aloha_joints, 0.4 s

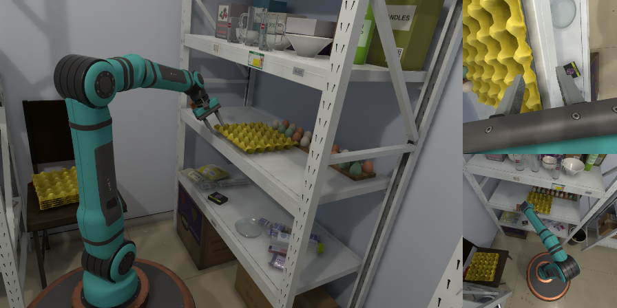R joints 35 -8 111 -32 62 -40, 465 -415 971, -3 -55 -84, -28 81 -52, 46. Base. Camera -827 -140 1410, 89 -24 -39, -22 -97 10
[0.619, -0.148, 1.937, -0.552, 1.084, -0.693, 0.42, 0.000, 0.000, 0.000]

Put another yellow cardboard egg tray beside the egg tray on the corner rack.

[0.443, -0.220, 2.092, -0.581, 0.993, -0.660, 0.42, 0.000, 0.000, 0.000]
